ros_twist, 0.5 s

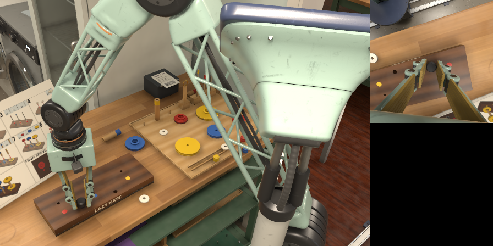R 564 306 74, 0 0 -100, 40 91 0, 28. Base. Camera -236 603 1012, 59 -52 -62, -64 -77 4

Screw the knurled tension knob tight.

twist: {linear: {x: 0.000, y: 0.000, z: 0.000}, angular: {x: 0.00, y: 0.00, z: -1.57}}
gripper: {position: 0.023}
cmd_vel: {linear: {x: 0.000, y: 0.000}, angular: {z: 0.000}}
